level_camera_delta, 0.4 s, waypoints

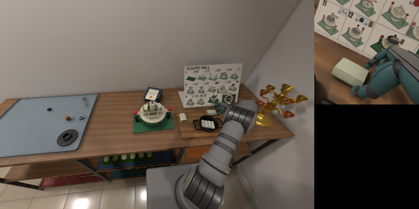R 409 634 522, -44 90 -3, -8 -1 100, 27, tips 13 12 104, 13 65 105, 6 37 58. Base. Head -6 47. Camera 661, 0 73 68, 100 0 0

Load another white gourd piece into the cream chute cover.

R491467504500496497486t500506499i501494499m500500498 B500500500 E499500
